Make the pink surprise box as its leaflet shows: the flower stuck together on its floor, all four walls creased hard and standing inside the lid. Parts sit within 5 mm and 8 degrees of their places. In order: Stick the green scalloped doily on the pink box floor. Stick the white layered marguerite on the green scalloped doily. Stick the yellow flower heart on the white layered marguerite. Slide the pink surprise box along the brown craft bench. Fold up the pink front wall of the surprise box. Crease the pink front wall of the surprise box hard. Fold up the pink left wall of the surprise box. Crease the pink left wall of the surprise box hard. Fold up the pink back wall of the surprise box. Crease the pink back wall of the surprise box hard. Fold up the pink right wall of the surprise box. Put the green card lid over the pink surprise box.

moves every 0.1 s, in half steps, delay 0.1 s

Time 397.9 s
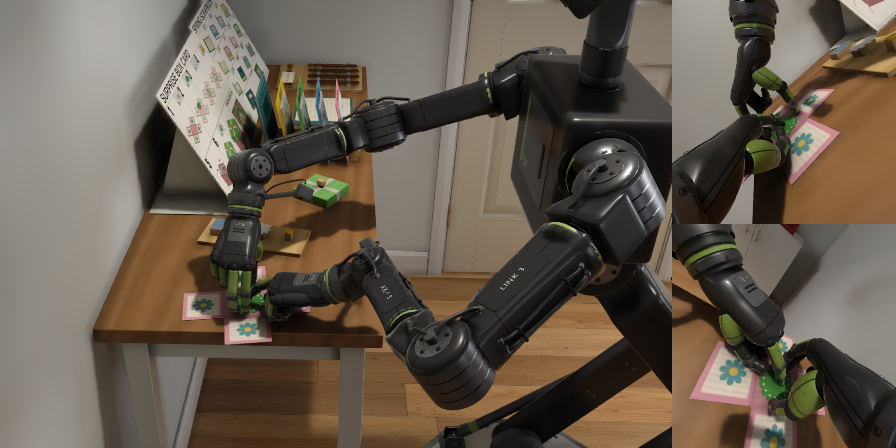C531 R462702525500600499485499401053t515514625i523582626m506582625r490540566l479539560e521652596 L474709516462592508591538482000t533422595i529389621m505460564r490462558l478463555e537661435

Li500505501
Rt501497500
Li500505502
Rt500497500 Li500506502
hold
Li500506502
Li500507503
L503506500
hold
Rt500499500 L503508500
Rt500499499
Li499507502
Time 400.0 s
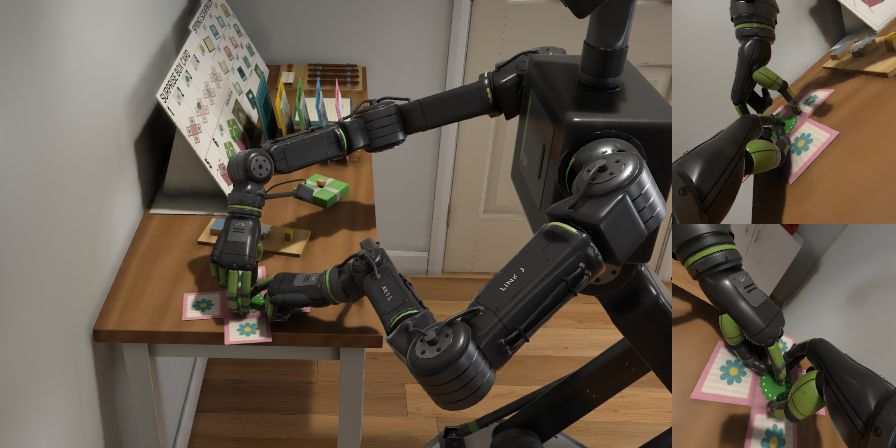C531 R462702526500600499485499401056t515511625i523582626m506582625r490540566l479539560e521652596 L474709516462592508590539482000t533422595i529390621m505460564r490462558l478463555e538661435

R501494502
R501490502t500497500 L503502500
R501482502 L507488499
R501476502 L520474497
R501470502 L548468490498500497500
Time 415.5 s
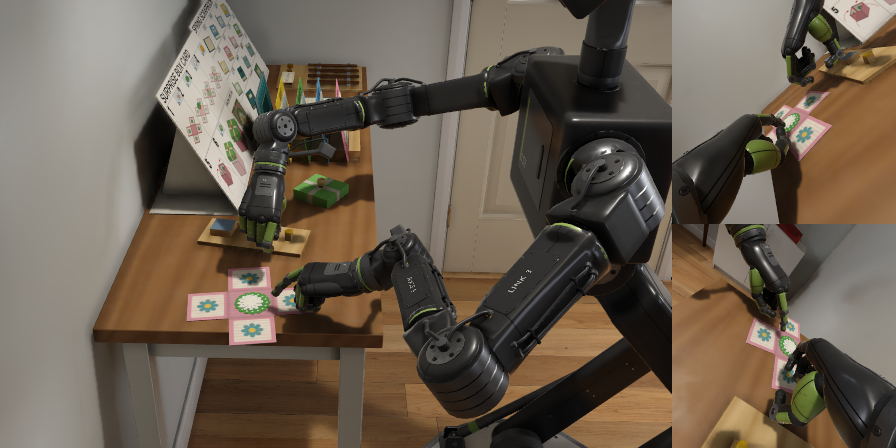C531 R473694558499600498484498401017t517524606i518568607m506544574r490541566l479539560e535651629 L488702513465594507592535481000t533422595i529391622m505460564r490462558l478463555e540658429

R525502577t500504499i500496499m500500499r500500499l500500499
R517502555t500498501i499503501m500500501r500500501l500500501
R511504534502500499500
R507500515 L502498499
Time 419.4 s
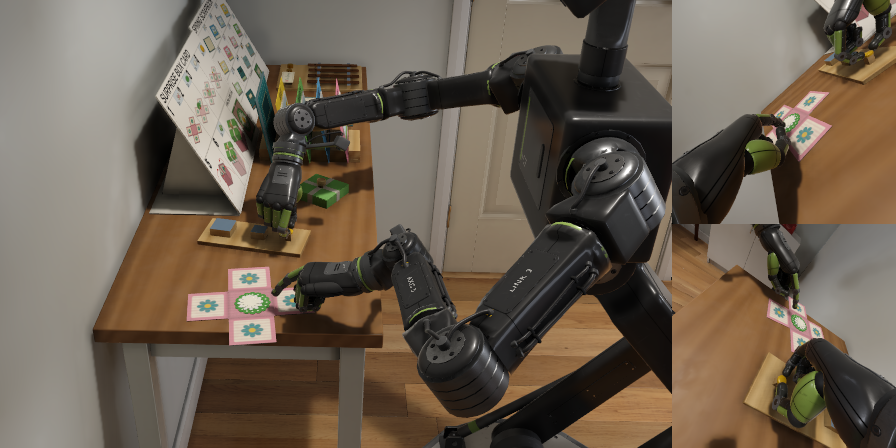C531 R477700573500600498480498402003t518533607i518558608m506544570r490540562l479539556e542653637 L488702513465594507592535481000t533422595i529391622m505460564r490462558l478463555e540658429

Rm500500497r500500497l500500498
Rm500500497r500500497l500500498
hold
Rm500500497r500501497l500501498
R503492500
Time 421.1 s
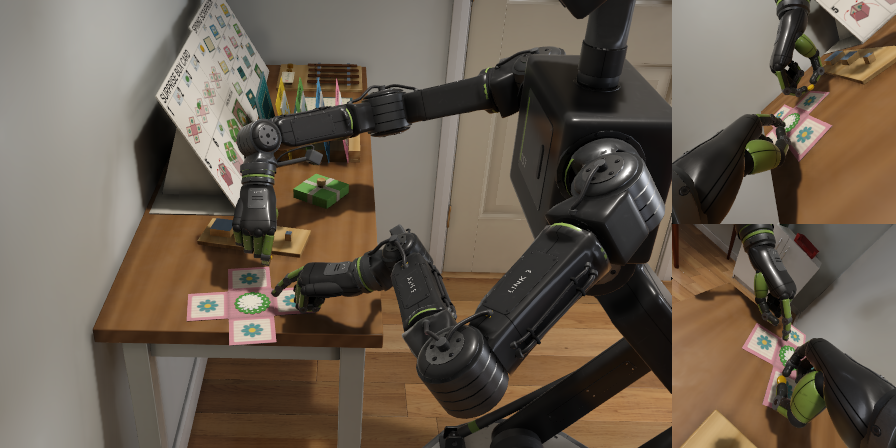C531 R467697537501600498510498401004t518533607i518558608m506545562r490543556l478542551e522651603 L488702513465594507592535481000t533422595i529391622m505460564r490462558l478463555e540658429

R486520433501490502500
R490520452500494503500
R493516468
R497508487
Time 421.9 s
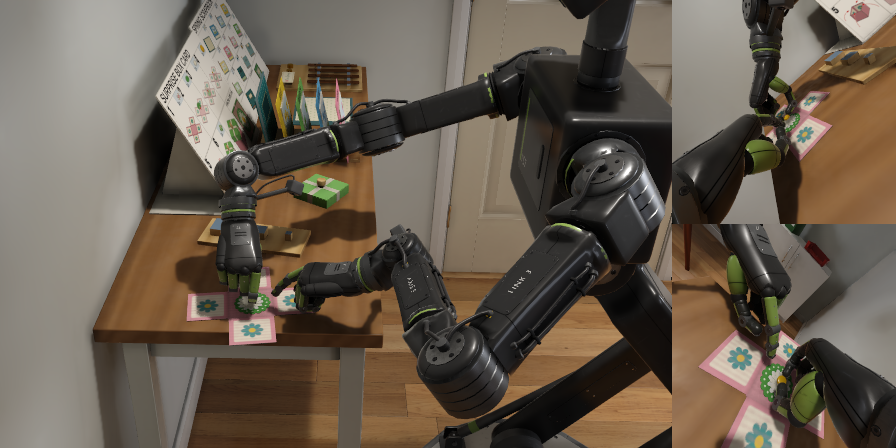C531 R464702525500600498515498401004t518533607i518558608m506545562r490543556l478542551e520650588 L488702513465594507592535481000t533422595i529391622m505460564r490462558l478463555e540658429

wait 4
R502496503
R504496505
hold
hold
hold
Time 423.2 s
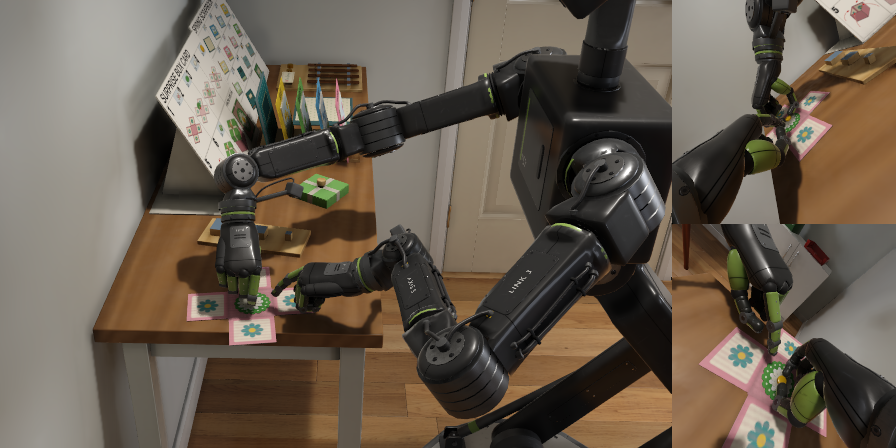C531 R463705525500600498514498401004t518533607i518558608m506545562r490543556l478542551e520651587 L488702513466594507592535481000t533422595i529391622m505460564r490462558l478463555e540658429

R501508502
R501508502
hold
hold
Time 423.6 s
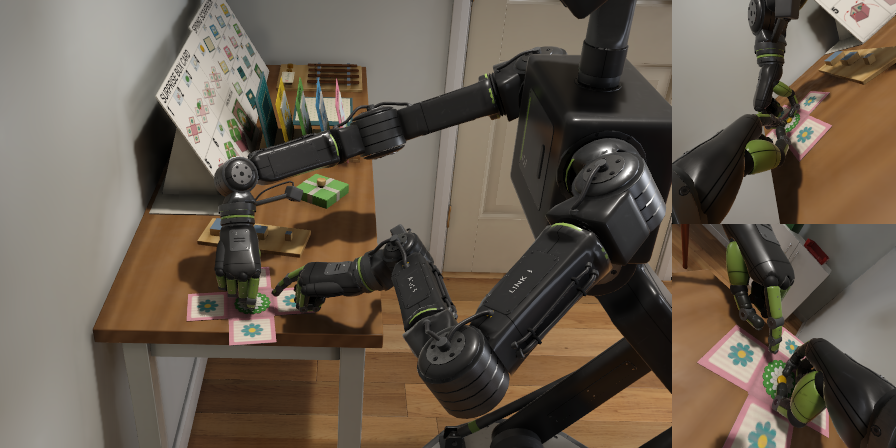C531 R463705525500600497514497401004t518533606i518558608m506545562r490543556l478542551e520651586 L488702513465594507592535481000t533422595i529391622m505460564r490462558l478463555e540658429

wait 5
R503502500t499502499i500497499
R503498500t499500500i500499500
Rt500498500i500502500
R502498503t500495501i499505500
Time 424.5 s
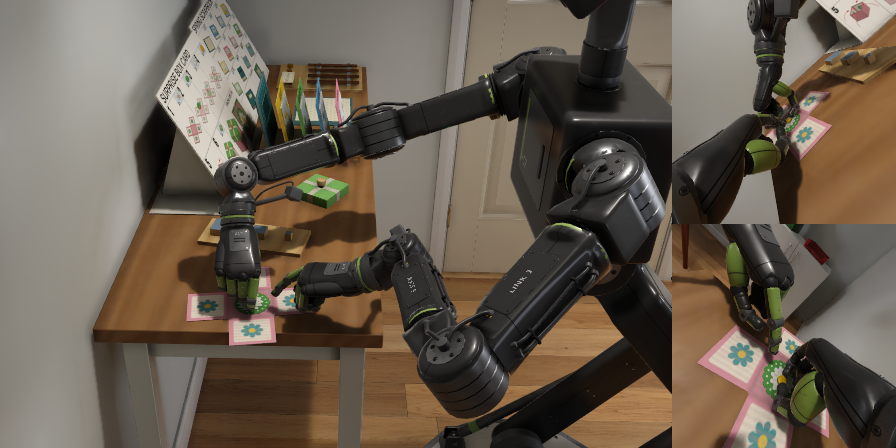C531 R463705525500600498514498401004t518532607i518558608m506545562r490543556l478542551e520651586 L488702513466594507592535481000t533422595i529391622m505460564r490462558l478463555e540658429

R502496503t500491501i499511500m500499503r500499502l500499501
R504494502t500494501m500499507r500497503l501498505
R503490500t499497499i499505499m500498507r500499505l500499504
R501486502m500499507r500499503l501498504
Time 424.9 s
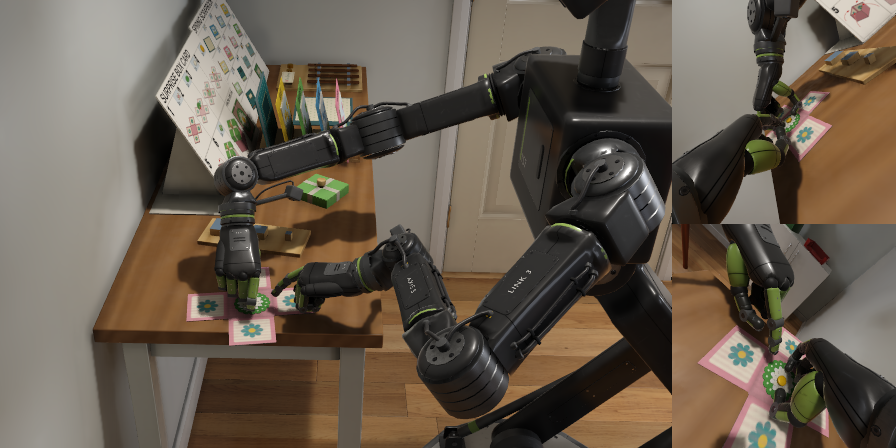C531 R463705525500600498514498401016t518525607i517569608m506543568r490541559l478540554e520651587 L488702513465594507592535481000t533422595i529391622m505460564r490462558l478463555e540658429

R500476503m500500505r500501504l500499504
R498466507r500499505l501499504
R494466512500508500500m500501502r500499505
R493474513500516500500 L498498501
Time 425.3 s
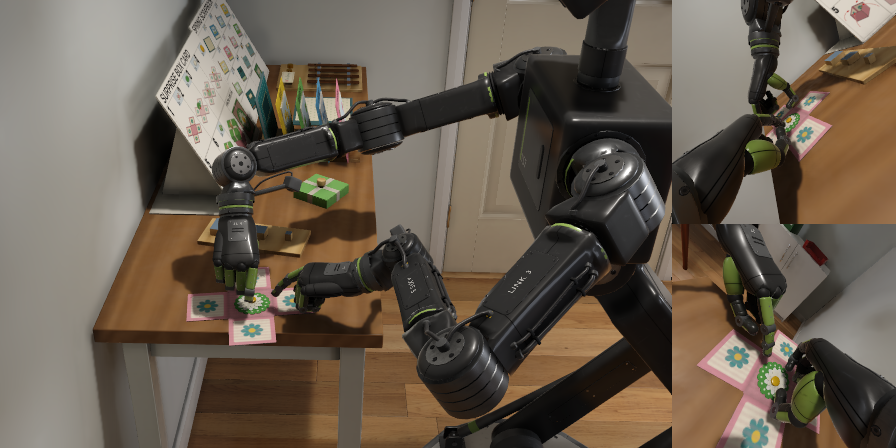C531 R462698526500600498510498401016t517525606i517569607m506544574r490540565l479539559e519649589 L488702513466594507592535481000t533422595i529391622m505460564r490462558l478463555e540658429

R493484513499524498500l500500501 L487500503500506500500
R491490512499530498500e503498533 L471502502500512500500
R491494515500532500500e504500535 L454506500500516500500
R491494512500532500500 L447508501501520502500
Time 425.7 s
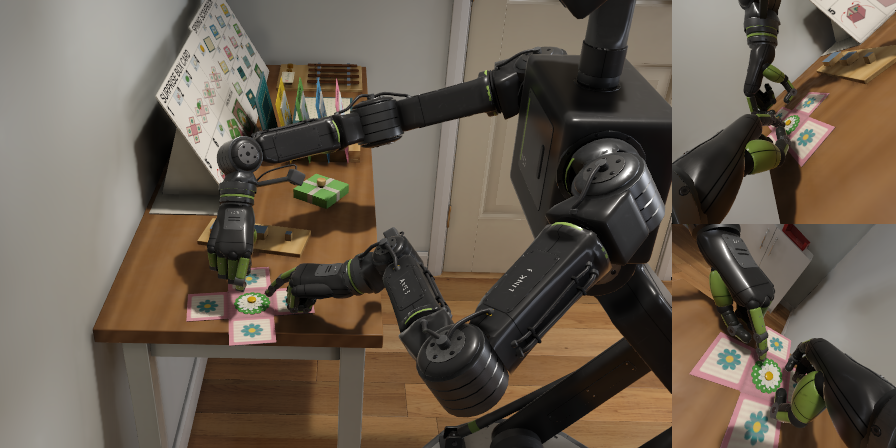C531 R460697529500600498491498400016t517525606i517569607m506544574r490540566l479539560e520649596 L482703513466594509590535474000t533422595i529391622m505460564r490462558l478463555e540656428

R491498512500532500500 L458514502501514502500
R491498515500532500500 L477516503500506500500
R491496515498532501500 L492516503
R490496513498534501500 L500514503
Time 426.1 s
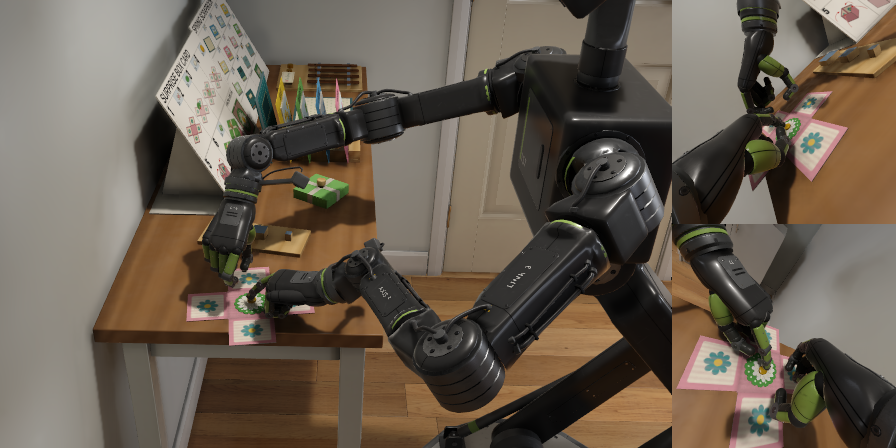C531 R457697531499600498465498407016t517525606i517569607m506544574r490540566l478539560e522650602 L475707514467594512588535468000t533422595i529389621m505460564r490462558l478463555e539655429

R490498513500534500500 L501510502
R491498512500532500500
R491498512500530500500
R491498512500528500500 L502504499499500498500i500503501
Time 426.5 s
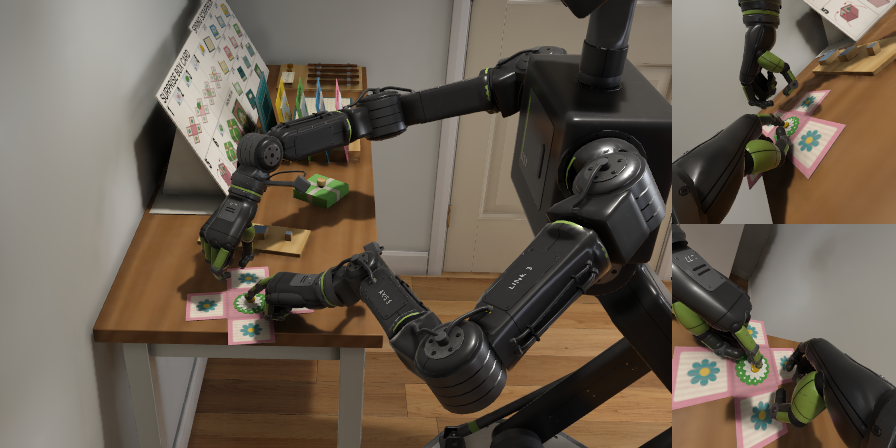C531 R455697534499600499443498418016t517525606i517569607m506544574r490540566l478539560e523650606 L475707514466593512588536468000t533422595i529388621m505460564r490462558l478463555e539656429

R495498509500522500500e499492508 Li500504501
R498498507500514500500
R500496503500506500500 L503504500i500504502
Li500505502
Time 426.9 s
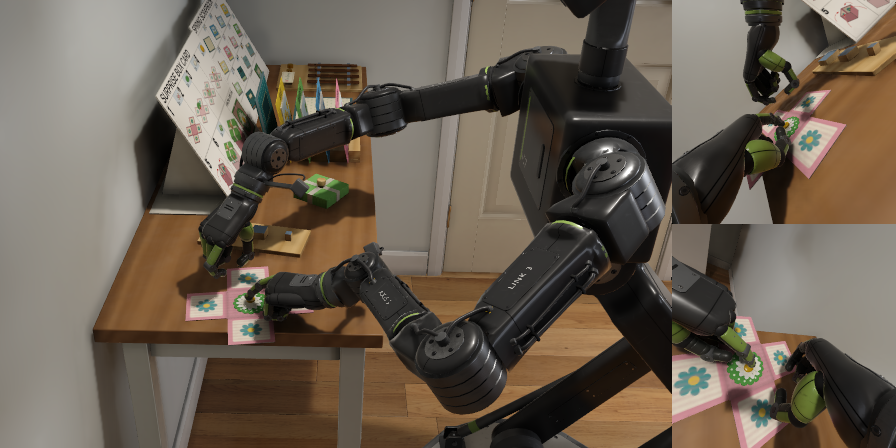C531 R454697535499600499436498423016t517525606i517569607m506544574r490540566l478539560e523649607 L475707514466593512588536468000t533422595i529388620m505460564r490462558l478463555e539656429

hold
hold
R501498502 Li499505502
Li499506502
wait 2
Rt500500501i500501502m500500501 Li500506502
Rt501495509i500509511m499501512
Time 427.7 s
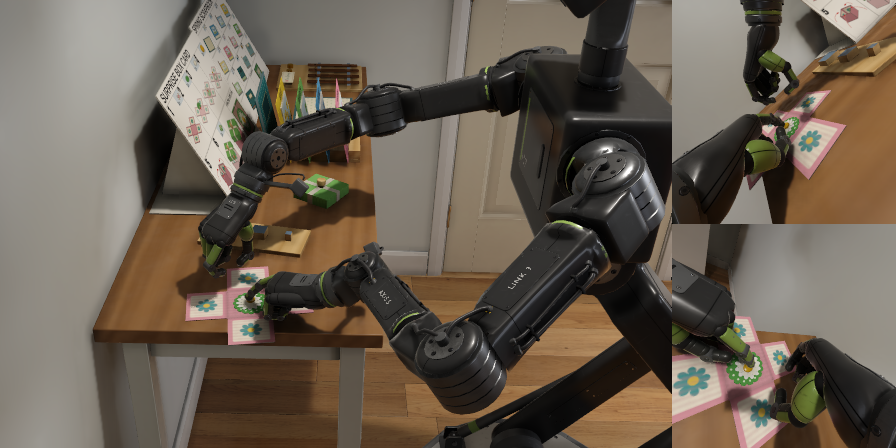C531 R454697535499600499436498423017t517525607i517570609m506544575r490540566l478539560e523649607 L475707514466593513587537468000t533422595i529389621m505460564r490462558l478463555e539656429

Rt501482517i502522518m499514535
Rt501471516i502531514m499537547
Rt498470508i505526505m501557537 Li500506503
Ri503510499m501543516 Li500507503
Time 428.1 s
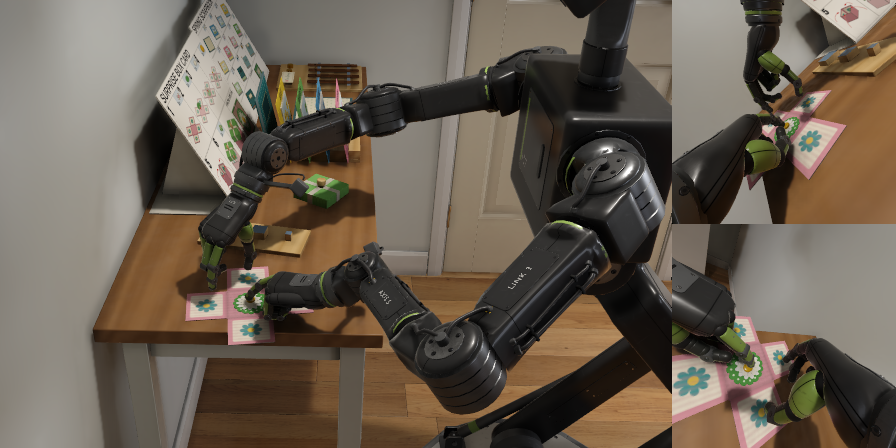C531 R454697535499600499436498423077t517497625i519601625m505577623r490540566l478539560e523649607 L475707514466593513587537468000t533422595i529389621m505460564r490462558l478463555e539656429

Rt498491498i504504499m501527502
Rm501512499 Li500506502
hold
Rm500503500
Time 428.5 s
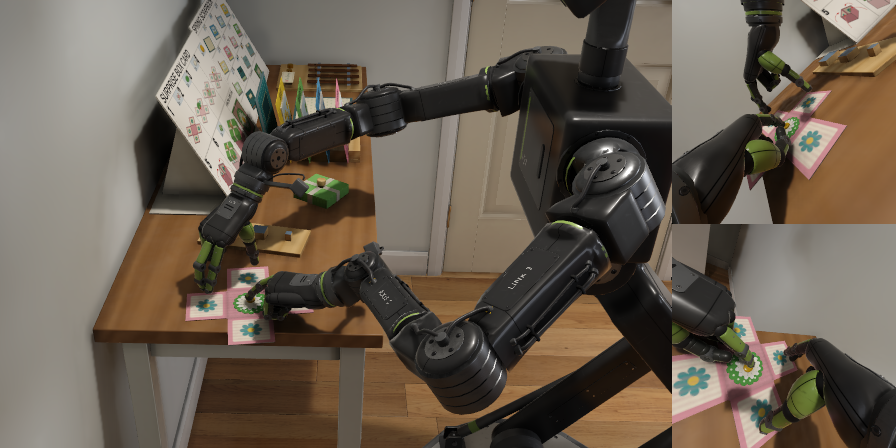C531 R454697535499600499436498423096t515488623i523605624m507606625r490540566l478539560e523649607 L475707514465593513587537468000t533422595i529390621m505460564r490462558l478463555e539656429

hold
L500498500
L494490499i500506502
L483490501
L471496502i499504501e483486511
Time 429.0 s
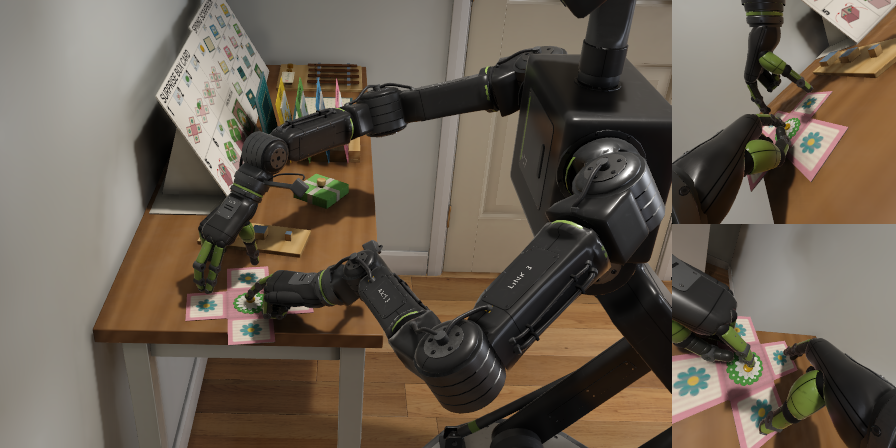C531 R454697535499600499436498423096t516488623i523605624m506606625r490540566l478539560e523649607 L474706514466593512588536468000t533422595i529393623m505460564r490462558l478463555e538655430

L478506502
L491516502
L500516500i499500500
Li499501500
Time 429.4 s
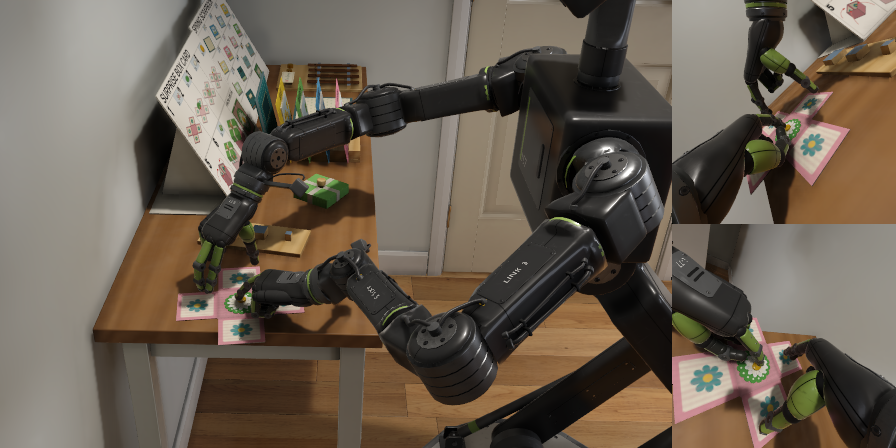C531 R454697535499600499436498423096t516488623i523605624m506606625r490540566l478539560e523649607 L470707514466593512588536468000t533422595i529391622m505460564r490462558l478463555e537655431

R506498501 L509510498
R513498500 L516508498i500503501
R528498501 L530506499
R541498501 L544504501i500505502
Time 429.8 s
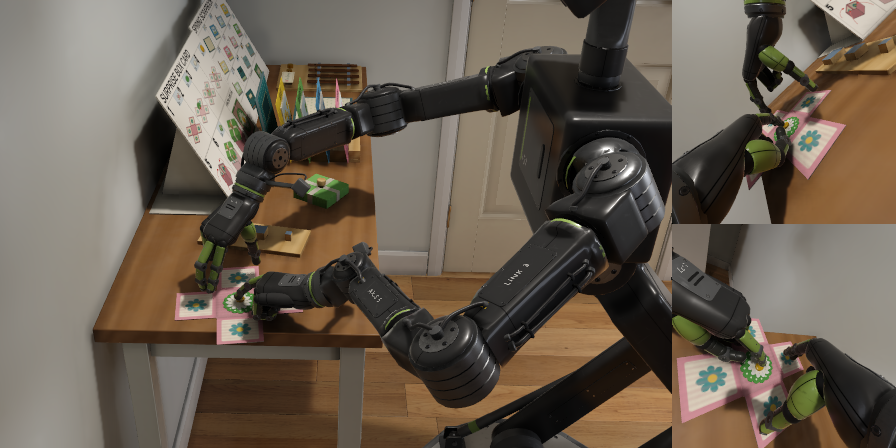C531 R456697535499600499436498423096t516488623i523605624m506607625r490540566l478539560e524650609 L471708514466593513588537468000t533422595i529387620m505460564r490462558l478463555e538656430

R551498501 L556504500
R557498501 L563504499i500507503e515506486
R558498500 L563504499
R558496500 L563502499i500508503
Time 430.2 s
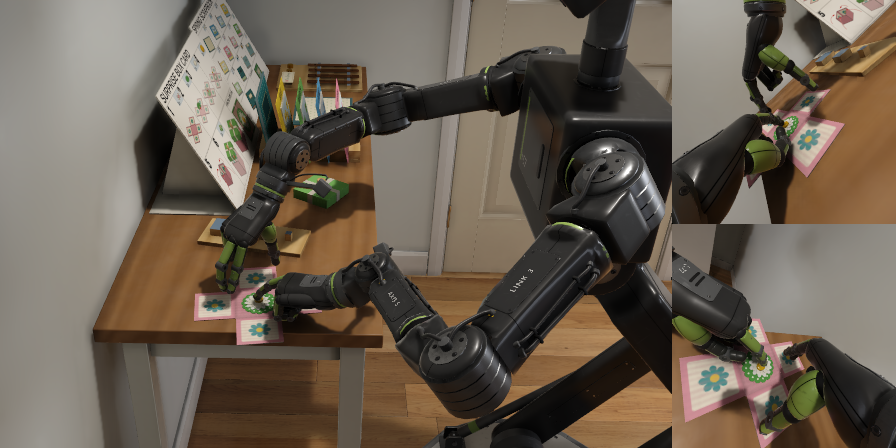C531 R467697535499600499436498423096t516488623i523605624m506606625r490540566l478539560e527652616 L482708514466593512588537468000t533422595i529387620m505460564r490462558l478463555e542657427

R560498499 L564502498i500509503
R558498500e514502525 L563502499i500510503
R548498500 L553504499i500509503
R536498500 L541504501i500509503
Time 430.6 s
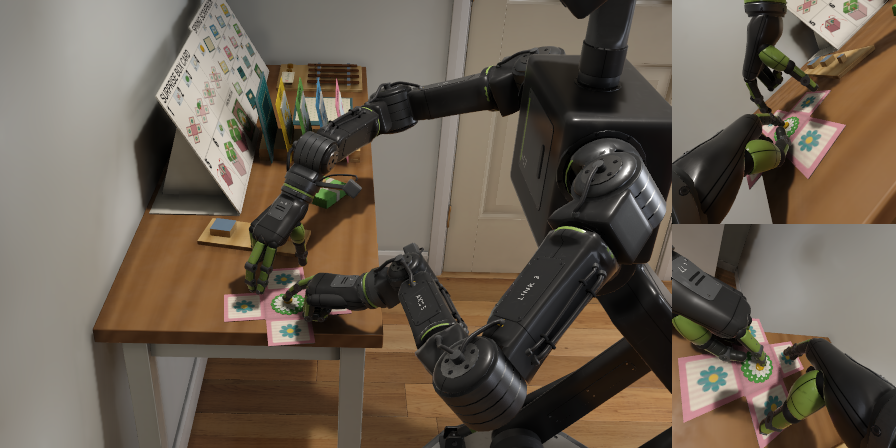C531 R479697535499600499436498423096t516488623i523605624m506606625r490540566l478539560e530652621 L494707514466593512588537469000t533422595i529389621m505460564r490462558l478463555e546660425

R522500498 L526504500
R508498501
hold
Li499508503
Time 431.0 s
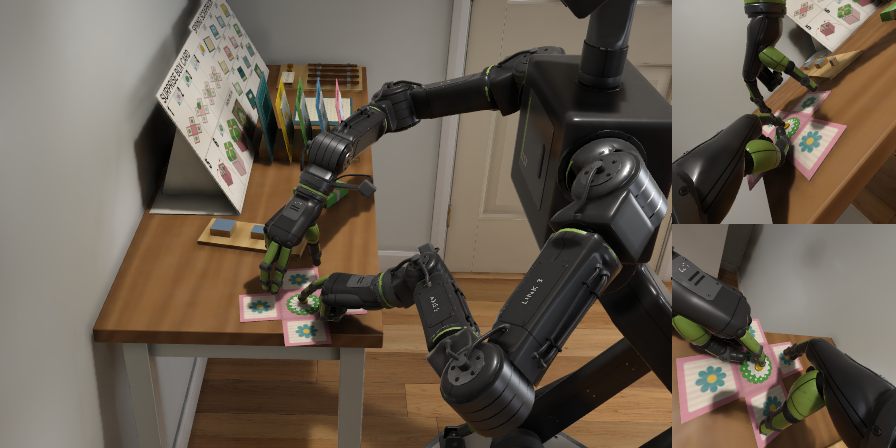C531 R483697535499600499436499423096t516488623i523605624m506606625r490540566l478539560e531653622 L498707514466593512588537468000t533422595i529390621m505460564r490462558l478463555e547661424

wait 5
R502500499
hold
hold
R500498500
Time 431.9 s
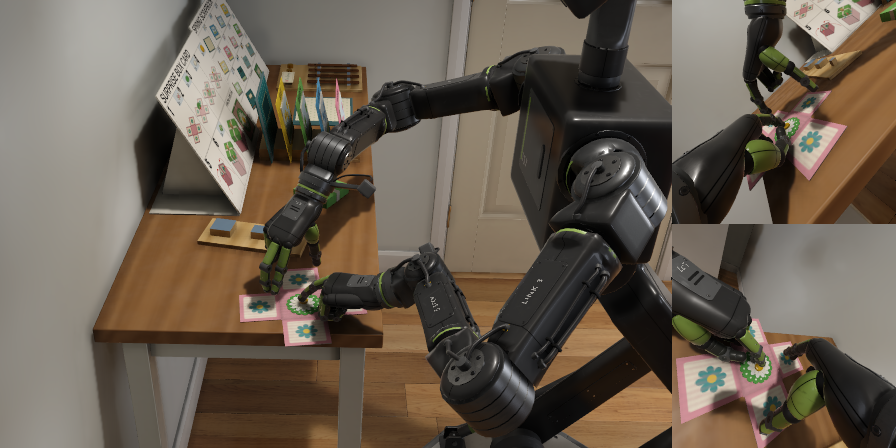C531 R483697535499600499436499423096t516488623i523605624m506606625r490540566l478539560e531653622 L498707514466593513588537468000t533422595i529390621m505460564r490462558l478463555e547661424

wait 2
L502498499
L497488500e488486501
L486488501
L474496502
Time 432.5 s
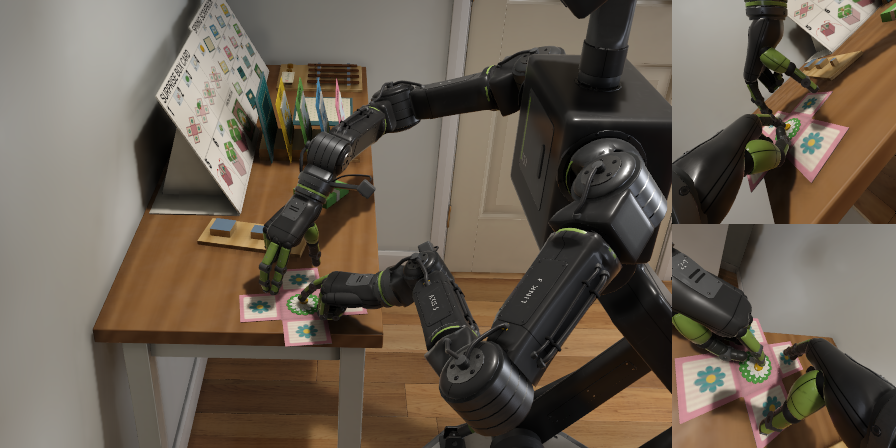C531 R483697535499600499436499423096t516488623i523605624m506606625r490540566l478539560e531653622 L497706514466593512588536468000t533422595i529395623m505460564r490462558l478463555e545659425

L476508501i499503501
L490516500i499500500
L502516499i499502501
Li500501501
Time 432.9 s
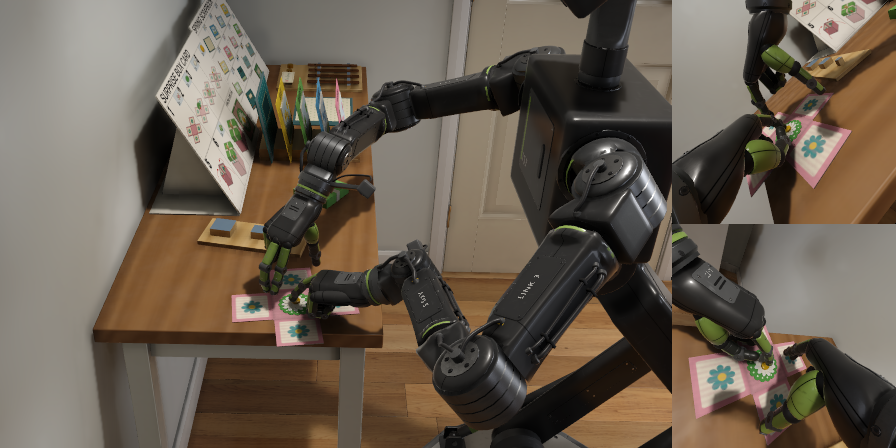C531 R483697535499600499436499423096t516488623i523605624m506606625r490540566l478539560e531653622 L493707514465593513587537468000t533422595i528393623m505460564r490462558l478463555e545659425

R506498501 L507510499i500501500
R514498499 L514510499
R523498500 L524506499i500502501
R528498501 L532504498i501505502
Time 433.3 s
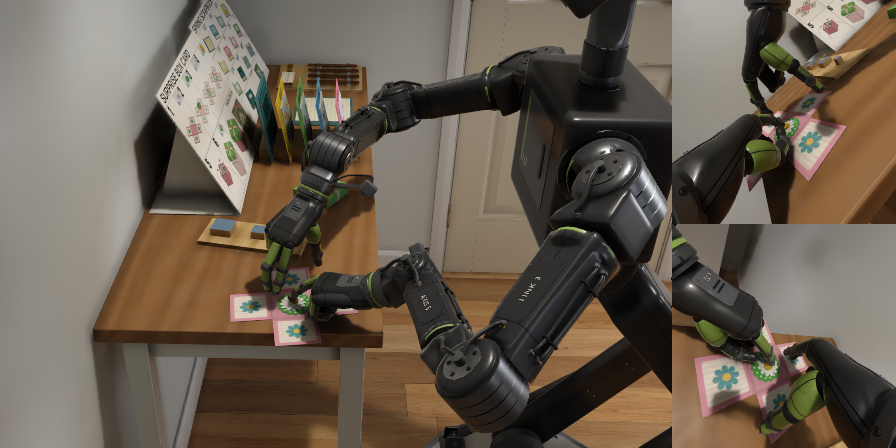C531 R485697534499600499436499423096t516488623i523605624m506606625r490540566l478539560e531653623 L495708514466593513588537468000t533422595i528388620m505460564r490462558l478463555e546660425

R521498501 L524502499
R510498500 L513502500i500508503
R503498500 Li500507502
hold
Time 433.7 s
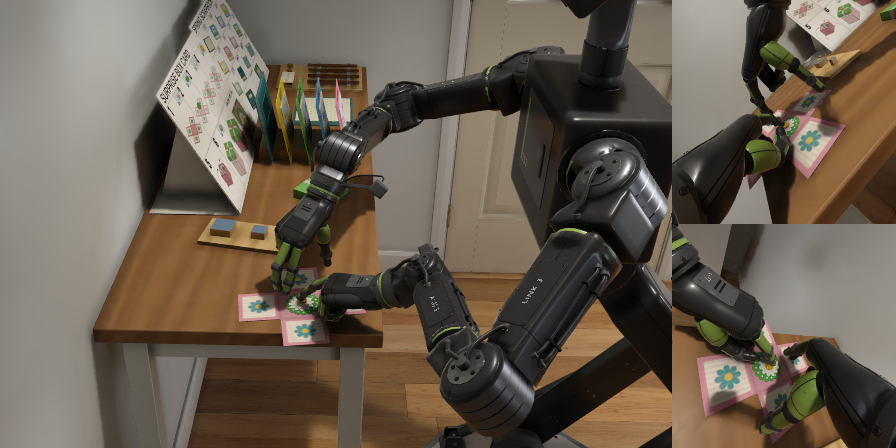C531 R488697535499600499436499423096t516488623i523605624m506606625r490540566l478539560e532654623 L498707514466593512588536468000t533422595i529388621m505460564r490462558l478463555e547661425

Li500508502
Li500508503
Li500508503
Li499509503
hold
Li499509503
hold
L503496500i499509503
L497488500
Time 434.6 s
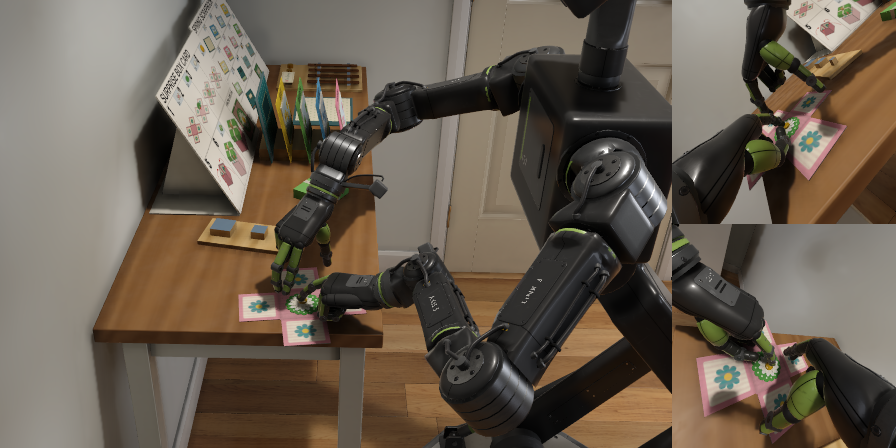C531 R488697535499600499436499423096t516488623i523605624m506606625r490540566l478539560e532654623 L498707514466593512588536468000t533422595i529389621m505460564r490462558l478463555e547660425

L484488502e484484502
L471496502i500505502
L477508503i500503501
L491516502
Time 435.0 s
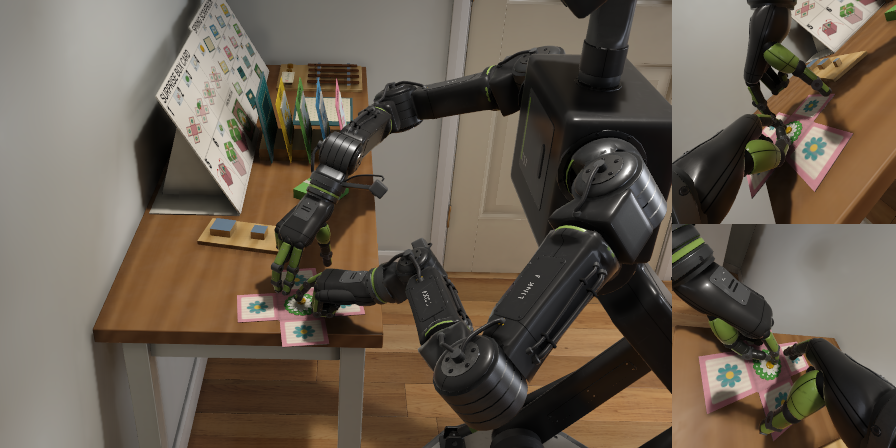C531 R488697535499600499436499423096t516488623i523605624m506606625r490540566l478539560e532654623 L493706514466593512588536468000t533422595i529396623m505460564r490462558l478463555e544658426

L502516499i500502501
Li500501501
R507498499 L510508500i500501500
R516498501 L518506501
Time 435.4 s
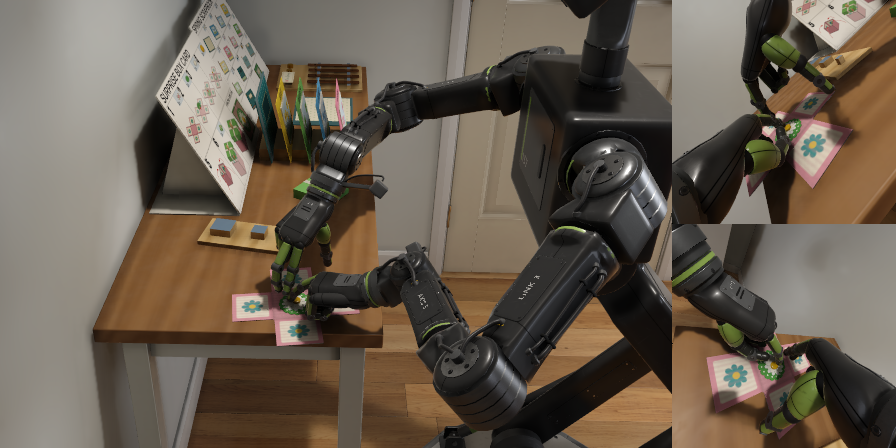C531 R488697534499600499436499423096t516488623i523605624m506606625r490540566l478539560e532654623 L493707514466593512588537469000t533422595i528392622m505460564r490462558l478463555e545659426

R524498499 L527504499i501502501
R530498499 L532502498
R523498500 L524502499i501504502
hold
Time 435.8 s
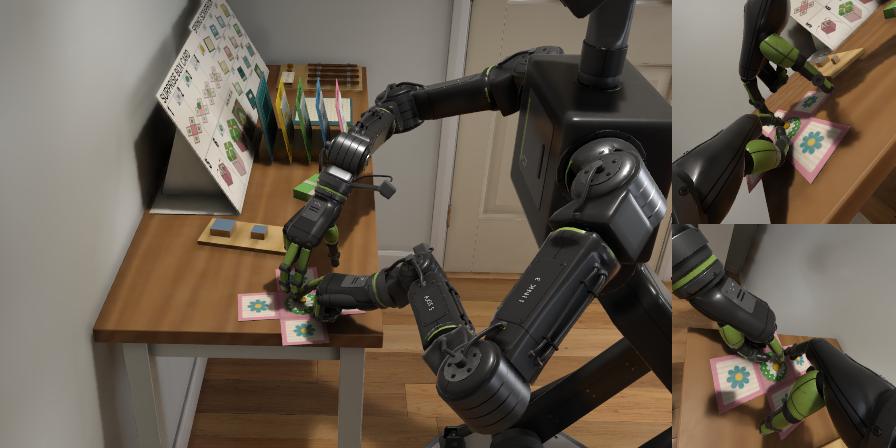C531 R493697534499600499436499423096t516488623i523605624m506606625r490540566l478539560e534655625 L497708514466593512588536468000t533422595i529388621m505460564r490462558l478463555e547661425

Li500506501
L504502499
hold
hold
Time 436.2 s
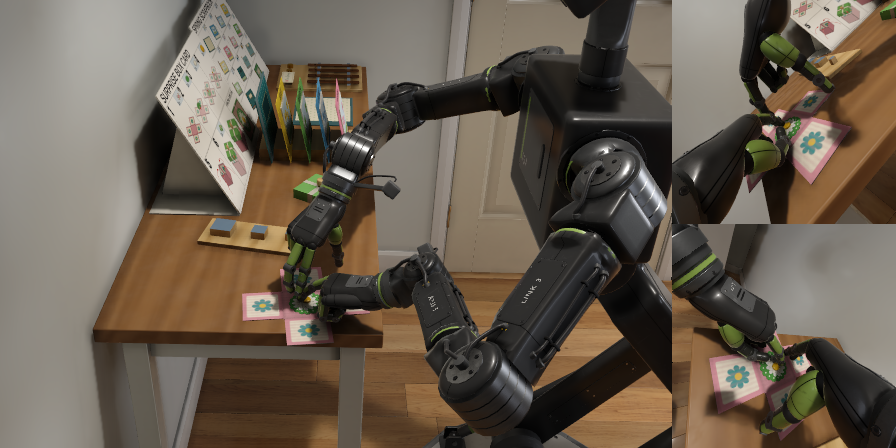C531 R493697534499600499436499423096t516488623i523605624m506606625r490540566l478539560e533655625 L498708514466593512588536468000t533422595i529390621m505460564r490462558l478463555e547661425

Li499506502
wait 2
Li499506503 B497500500
Li499507503 B486500500
R504498499498500501500 Li499506503 B472500500
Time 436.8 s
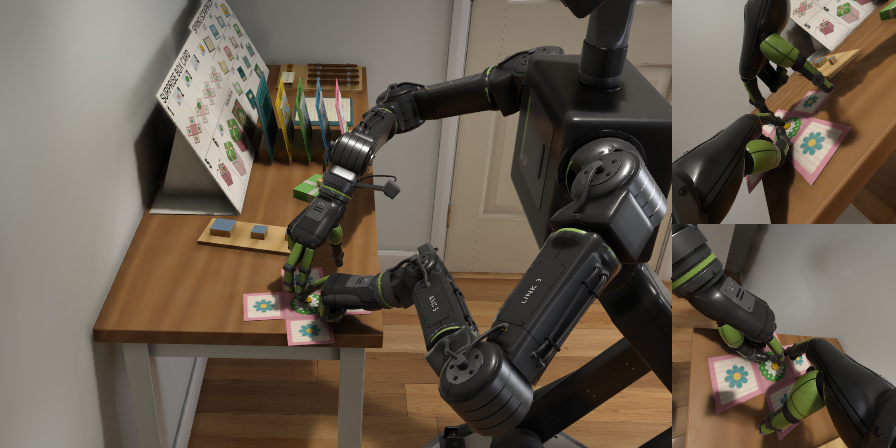C531 R494698534500600499436499423096t516488623i523605624m506606625r490540566l478539560e536655625 L499708514466593512588536468000t533422595i529389621m505460564r490462558l478463555e549661425

Li500507503 B462500500
Li500508503 B464500500
Li500506502 B476500500
Li500505501
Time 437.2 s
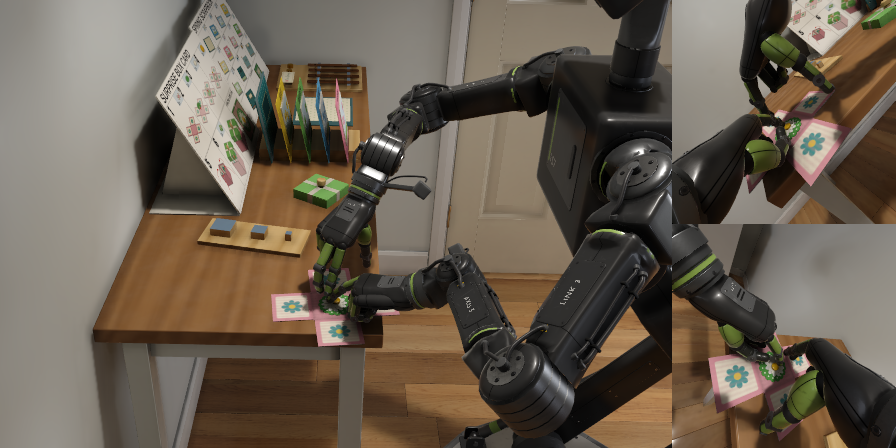C531 R512696534498600498436497423096t516488623i523605624m506606625r490540566l478539560e550655625 L516707514465593512588537468000t533422595i528393623m505460564r490462558l478463555e563661425

Li500505501
Li500503501
Li500501500
R508494501
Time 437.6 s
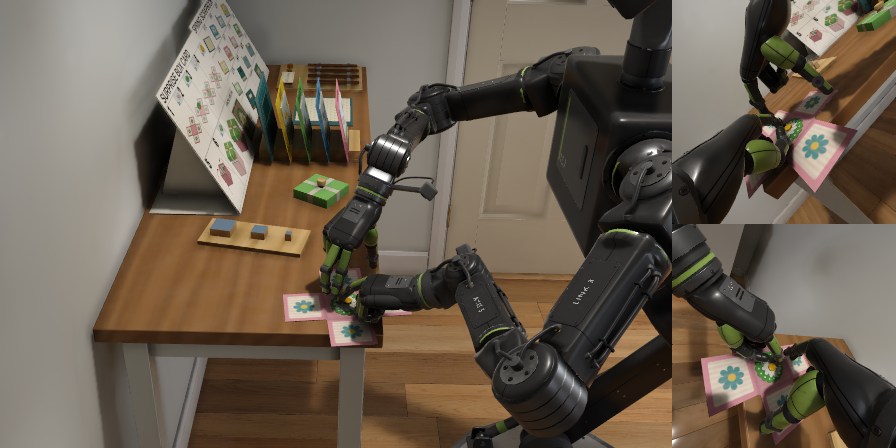C531 R509698534499600499436498423096t516488623i523605624m506606625r490540566l478539560e550655625 L513708514466593512588536468000t533422595i529393622m505460564r490462558l478463555e563661425

Li499501500
Li499501501
hold
hold
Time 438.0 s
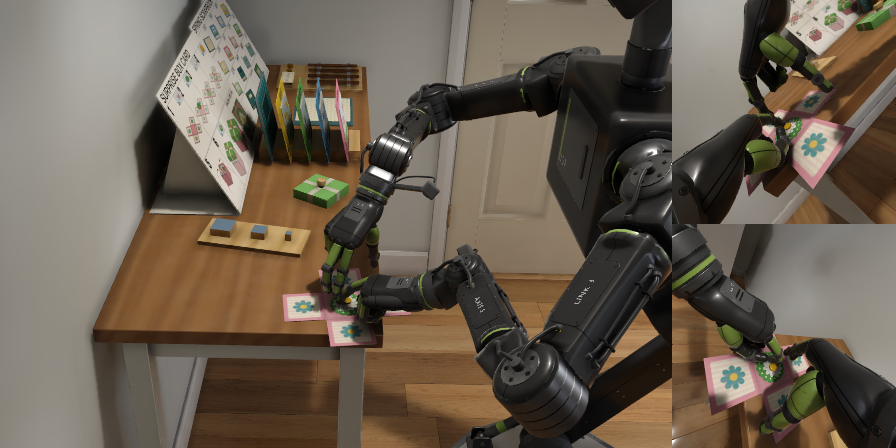C531 R509697534499600499436498423096t516488623i523605624m506606625r490540566l478539560e550655625 L514708514466593512588536468000t533422595i529391622m505460564r490462558l478463555e563661425

Li500502500
R496500501 L503498500500500500500i500501500
R481502502500502500500
R465506504
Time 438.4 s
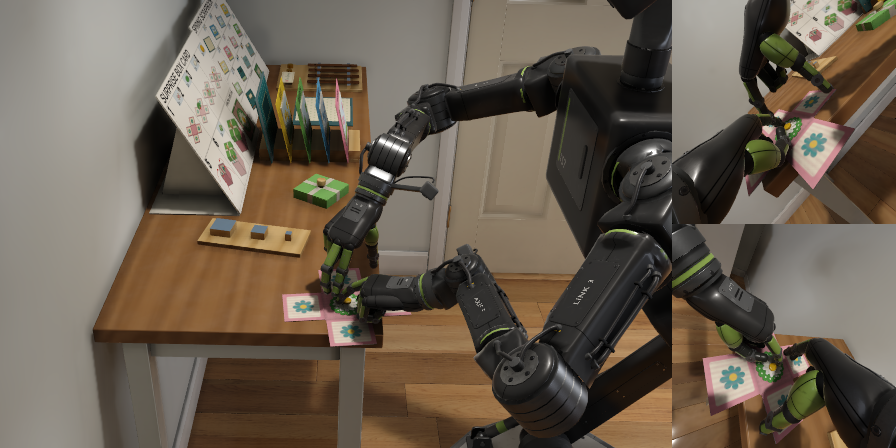C531 R508698534499600499436498423096t516488623i523605624m506606625r490540566l478539560e549655624 L514708514466593512588536468000t533422595i529391621m505460564r490462558l478463555e563661425

R451508505500502500500
R452510507500502500500
R467512503500502500500
R484514502 L500492500i500501500
